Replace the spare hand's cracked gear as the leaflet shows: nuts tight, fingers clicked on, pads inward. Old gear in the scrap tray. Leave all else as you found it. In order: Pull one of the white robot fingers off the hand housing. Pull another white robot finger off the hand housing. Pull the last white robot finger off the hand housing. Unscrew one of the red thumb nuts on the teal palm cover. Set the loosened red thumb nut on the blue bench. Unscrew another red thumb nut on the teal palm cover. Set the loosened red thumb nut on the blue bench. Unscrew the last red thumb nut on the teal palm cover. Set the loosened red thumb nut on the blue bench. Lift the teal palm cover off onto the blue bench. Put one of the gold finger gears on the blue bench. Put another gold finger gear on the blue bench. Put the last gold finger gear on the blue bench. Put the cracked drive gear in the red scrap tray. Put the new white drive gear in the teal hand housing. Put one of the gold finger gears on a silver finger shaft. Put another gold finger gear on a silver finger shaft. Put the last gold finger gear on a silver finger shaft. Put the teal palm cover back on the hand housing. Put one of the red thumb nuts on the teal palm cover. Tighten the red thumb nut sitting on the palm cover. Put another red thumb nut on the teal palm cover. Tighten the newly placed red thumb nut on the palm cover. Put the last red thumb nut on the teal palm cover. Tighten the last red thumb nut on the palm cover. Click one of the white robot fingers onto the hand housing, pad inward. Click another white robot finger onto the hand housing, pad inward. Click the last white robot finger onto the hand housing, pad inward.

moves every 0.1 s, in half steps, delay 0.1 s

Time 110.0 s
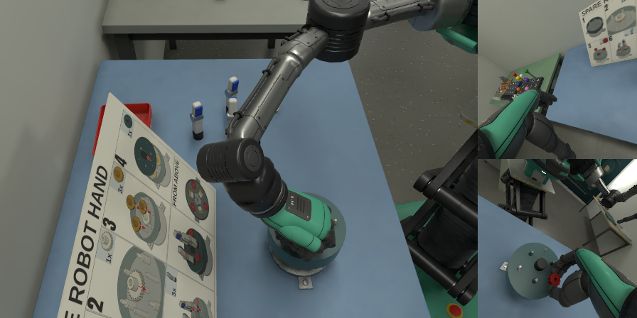C552 R530641327499600502598502482021t516529624i525564626m506565626r490542556l478541551e543593401 L589610271501600500575499566096t515512623i521394624m504394625r488393622l472396602e680601270

R501488503501610498500t500495500i500505499m500505499r500500502l500500501e478490620
R502492504499618497500i499505499r500498503e488488618
R502498504498614499500r500499506l501498505e497482603
R502498501497604498500t499499500i499501500m500501500r500499504l500499503
R504500500497596498500
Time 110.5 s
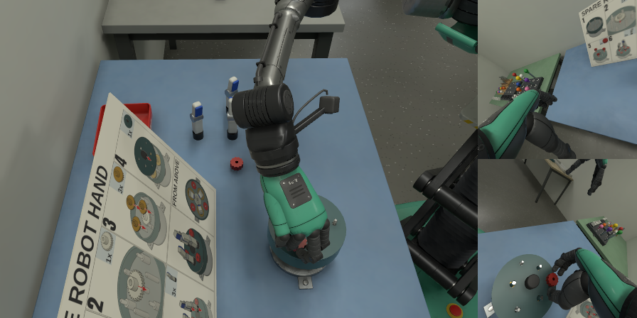C552 R529640328498600503543504410032t516524624i524571625m506570625r490540560l478541553e539589428 L589610271501600500575499567096t515512623i521394624m504394625r488393622l472396602e680601270

R503498499498590499500r500500502l500500502
R502498501500586500500m500499500e505468508
R499500502500586500500r500500502
R500500500500590500500r500500502l500500502
R500502500500600500500r500500502
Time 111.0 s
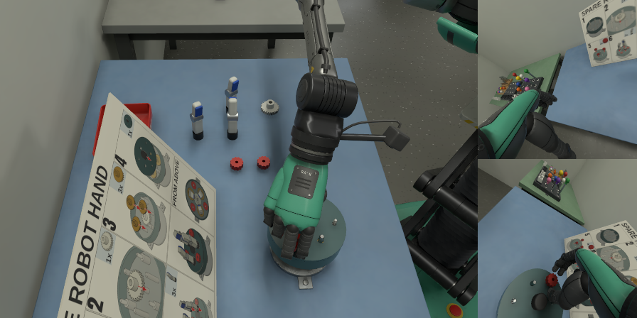C552 R529639328498600502468502405032t515524624i524570625m506570625r490540564l478540557e540582435 L589609271501600500575499566096t515512623i521394624m504394625r488393622l472396602e681601270

R498500499502608501500
R498500499502616501500l501500501
R499500497502620501500e510488392
R501500498503620502500l501499501
R500500500503620502500
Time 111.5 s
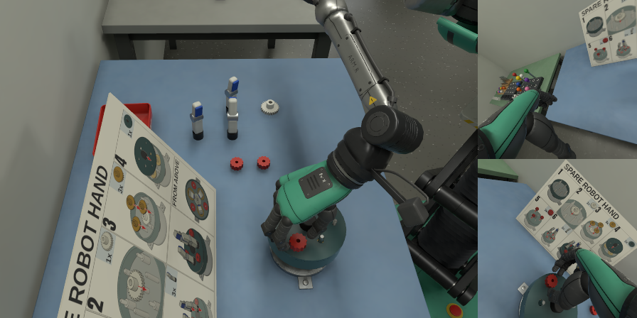C552 R529639327499600500401499485031t515524624i524570625m506570625r490540566l479540559e540580416 L589610271501600500575499567096t515512623i521394624m504394625r488393622l472396602e681601270

R503508499504620500500e537492390
R504512500503612499500t500503500i500497500m500496500e546468402
R503506499503592499500t500504500i500496500e547466421
R503502499503564499500m500495500e535482444
R503500499500532500500t500499500i500496500m500495500
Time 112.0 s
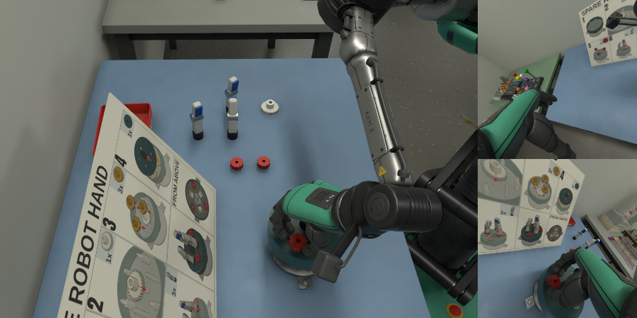C552 R529641327498600501435497576027t515526624i524568625m506567625r490540566l479539560e549576391 L589610271501600500575499567096t515512623i521394624m504394625r488393622l472396602e680601270

Ri500496500m500495500
Ri500496500m500501500
Ri500496500
Ri500496500
Rt501503500i500499500m500498500
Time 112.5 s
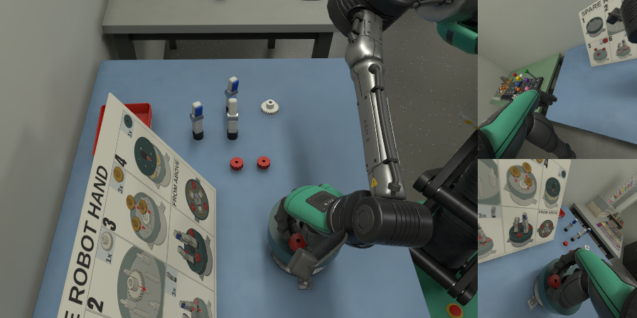C552 R529641327497600501447498584024t515525624i524563625m506565625r490540566l479539560e551575388 L589610271501600500575499567096t515512623i521394624m504394625r488393622l472396602e680601270

Rt501512498i499495498m500493498r500501498l500500498
Rt502521494i498491496m499489496r500500497
Rt502518495i498491497r500500497l501500497
Rt501516496r500500497
Rm500490497r500500497l501501497
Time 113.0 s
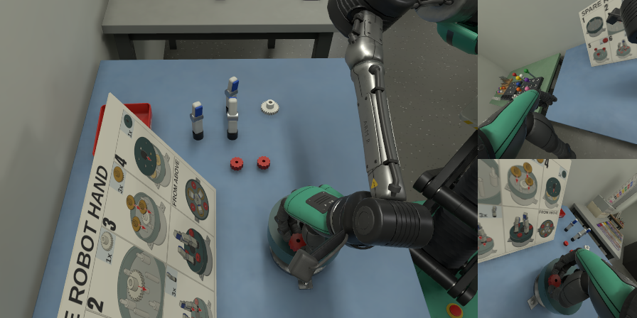C552 R529641327498600501446498584018t515529624i524562625m506563625r490540563l479539557e551575387 L589610271501600500575499567096t515512623i521394624m504394625r488393622l472396602e680601270

Rt501517495i499491497m500490496r500500497
R503498499500478500500t501519494i498489497m500489496r500500497l500500498
R504500498500450500500t501521493m500488495r500501497l500500498e491478527
R503500499500420500500t501523492i498488496l500500498
R503500499500394500500t501522492i498487495m499487494r500501498l500501498e473468573
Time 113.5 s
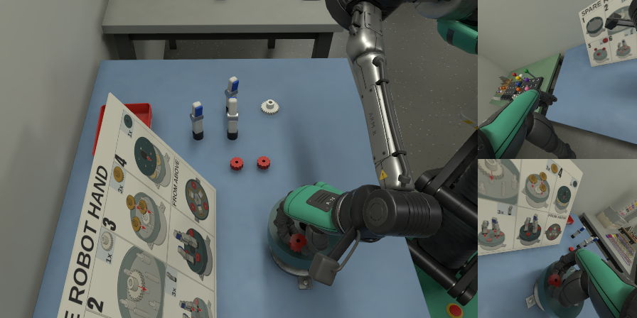C552 R529641327497600501427497569018t516529624i524562625m506563625r490541558l479540553e550573390 L589610271501600500575499566096t515512623i521394624m504394625r488393622l472396602e680601270

R502500501498382499500
R502500501498380499500e473482600
R503500502500380500500i498488496r500501499l500501499
R503498502500380500500e481506607
R503498502498386499500
